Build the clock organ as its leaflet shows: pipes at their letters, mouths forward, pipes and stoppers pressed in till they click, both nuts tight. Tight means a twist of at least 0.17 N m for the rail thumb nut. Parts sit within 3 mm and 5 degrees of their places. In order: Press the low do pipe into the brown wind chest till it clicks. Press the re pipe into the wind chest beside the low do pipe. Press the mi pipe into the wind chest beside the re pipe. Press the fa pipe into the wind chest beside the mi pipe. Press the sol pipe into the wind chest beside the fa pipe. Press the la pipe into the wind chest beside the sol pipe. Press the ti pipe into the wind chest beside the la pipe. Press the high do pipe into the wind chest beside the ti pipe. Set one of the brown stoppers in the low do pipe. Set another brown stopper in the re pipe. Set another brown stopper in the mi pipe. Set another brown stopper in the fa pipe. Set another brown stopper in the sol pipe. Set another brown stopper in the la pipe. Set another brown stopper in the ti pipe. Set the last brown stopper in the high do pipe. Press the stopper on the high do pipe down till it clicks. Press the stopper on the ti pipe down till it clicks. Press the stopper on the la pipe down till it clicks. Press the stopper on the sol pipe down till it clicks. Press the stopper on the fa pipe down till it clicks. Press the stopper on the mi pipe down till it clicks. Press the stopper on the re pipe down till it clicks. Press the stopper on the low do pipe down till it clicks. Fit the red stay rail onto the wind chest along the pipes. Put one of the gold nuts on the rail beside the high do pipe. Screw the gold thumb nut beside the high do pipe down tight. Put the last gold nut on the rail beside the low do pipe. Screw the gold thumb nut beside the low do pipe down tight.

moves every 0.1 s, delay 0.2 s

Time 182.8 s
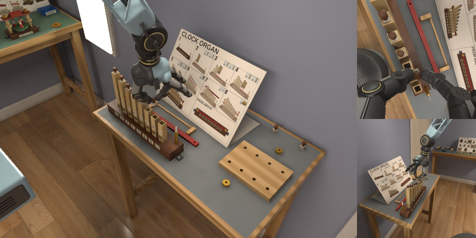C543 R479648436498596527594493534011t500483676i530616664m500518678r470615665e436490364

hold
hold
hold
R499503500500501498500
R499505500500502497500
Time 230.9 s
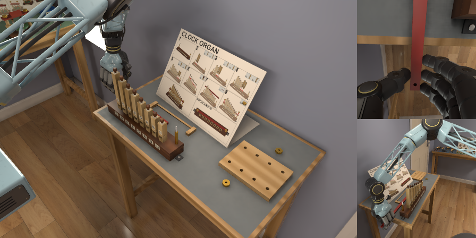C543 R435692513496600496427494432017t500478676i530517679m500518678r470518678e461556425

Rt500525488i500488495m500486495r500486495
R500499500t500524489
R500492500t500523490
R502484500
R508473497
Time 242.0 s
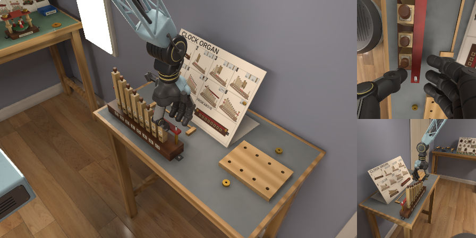C543 R498661423504600503570495571033t500471676i530527678m500527678r470526678e448499372

Rt500497501i500505502m500503501r500505502
Rt500482505i500521504m500518505r500523504
Rt500459506i500555501m500541506r500556502
Rt500445500i500582485m500553500r500582484
Rt500455496i500567481m500546495r500566481
Rr500536483
Rt500484495i500516489r500516489
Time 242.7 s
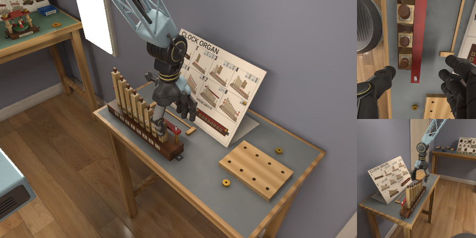C543 R498661423504600503570495571119t500429682i530593677m500572683r470593677e448499372

Ri500511492r500513490
Ri500508494r500510492
R502495499t500501499i500506495m500497500
R505487496t500507500m500493500
R509479492t500510500m500490500e495491483
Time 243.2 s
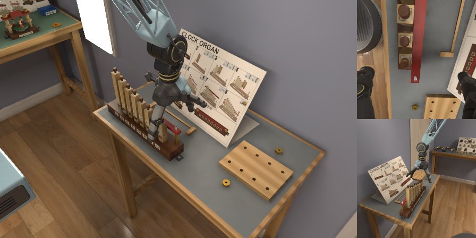C543 R498661423504600503570495571152t500407676i530622659m500590678r470624658e447499372

R512474488t500511499m500490499
R516471486t500510499m500490499
R518469484t500508500m500490500
R520471481500499500500t500506500m500490500
R524474479500497500500t500506500m500489500
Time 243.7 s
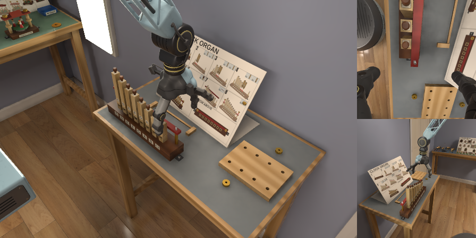C543 R504649417504600503570495571129t500422676i530624657m500575678r470624657e443494363

R526480477500493501500t500507500m500489500
R527486476500488501500t500507500m500489500
R526494476500482501500t500508500m500489500
R524501479500477500500t500508500m500488500
R521507482499475500500t500509500m500488498
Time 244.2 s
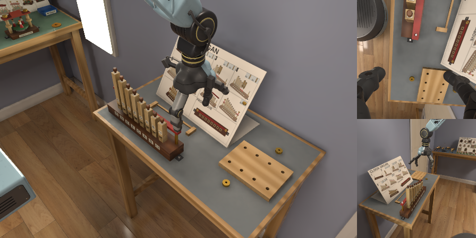C543 R516638406503600504560495580105t500431676i530624657m500559678r470624657e445493352

R518509484499475500500t500509500m500488493
R516512485500475500500t500509500m500488488
R515514486500475500500t500509500m500489485
R514517487499475500500t500509500m500490489
R512519490499475500500t500509497m500491494
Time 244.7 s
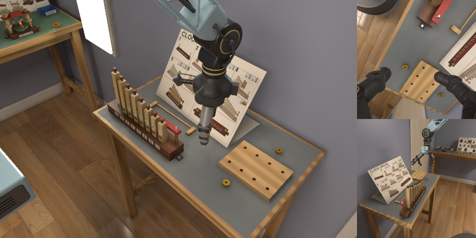C543 R526642397501600504519496598073t500443676i530624657m500539669r470624657e455499344

R511522490499475500500t500510492m500497498
R510524491500475500500t500511487m500497499
R509528491500477500500t500511484
R508534492500482499500t500510488m500498500e523523490
R508538492500487499500t500509493
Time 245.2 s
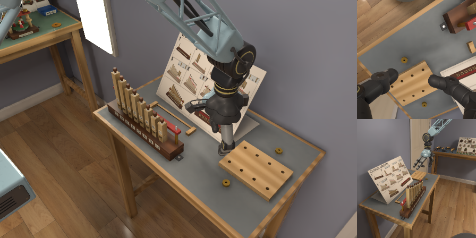C543 R532653391499600502474498596048t500459667i530624657m500530660r470624657e466508338

R509540492500492500500t500500504i500499501m500496499r500499501
R508540492t500501504i500495504m500489496r500495505
R508540493500499499500t500496500i500501500m500501500r500501500
R507537493t500501497m500503501r500501499
R507533493t500502497
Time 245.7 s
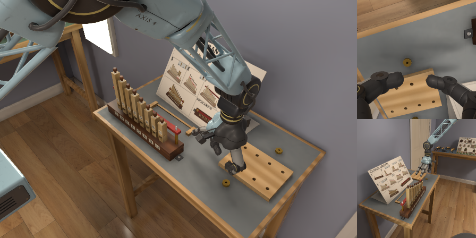C543 R537673387498600502457498590034t500466661i530622659m500523658r470623659e478522336

R506528494
R505523495t500504499
R503515497t500503500r500505496
R501507499
Rr500503497
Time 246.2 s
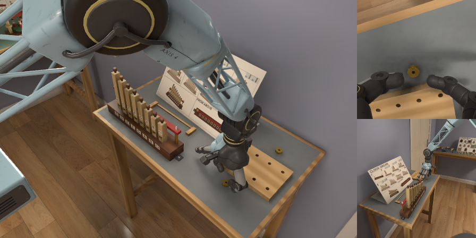C543 R540689384499600502457498590036t500468658i530625657m500527660r470621660e484531337

hold
hold
R500506499t500503500m500497500
R500512498t500505500m500495500
R499514498
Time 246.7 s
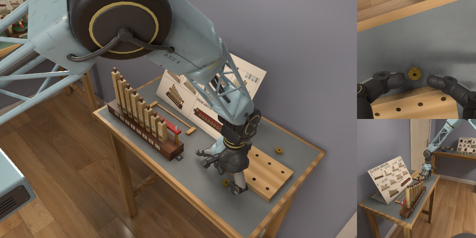C543 R540690384499600502457498590034t500470658i530625657m500527660r470625657e485531338

R499510499t500504500m500495500
Rt500503500m500495500
R500501500t500503500m500495500
Rt500503499m500495500
Rt500500499i500499501m500499499
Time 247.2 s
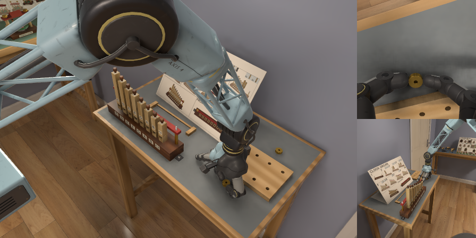C543 R540694383499600502457498590022t500475658i530625657m500520660r470625657e486534338

Rt500501498i500496504m500497498r500496503
R500499500t500502498i500493506m500495497r500493506
R500493500i500493506r500493506
R500484501500501500500t500504499i500492506m500494498r500492506
R497473504500504500500i500492506r500492506
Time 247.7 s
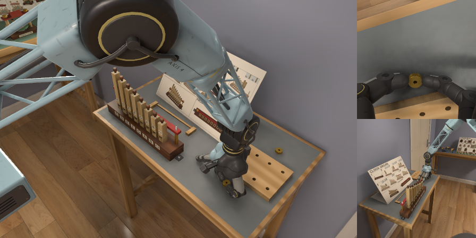C543 R540694383499600502457498590020t500475657i530619662m500519659r470619661e486533338

R492466508500507500500i500492506r500492506
R484463515499511500500i500492505r500492505
R476463522499514500500i500492505r500492505
R471466527499516500500i500493504r500492505
R467471530499517501500i500492504r500492505
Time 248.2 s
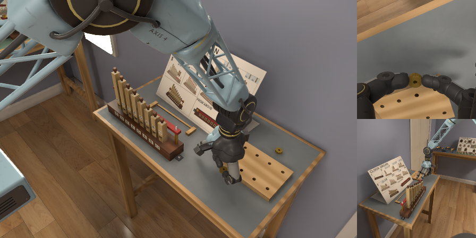C543 R534677389500600501471499596019t500476658i530607670m500518660r470607670e476520342

R465476532499516501500r500492504e476476524
R465480533499514501500i500494503r500495502e477479524
R464482533499510500500i500494503r500497501e477481523
R463484534499506500500r500497501
R464486533500503501500
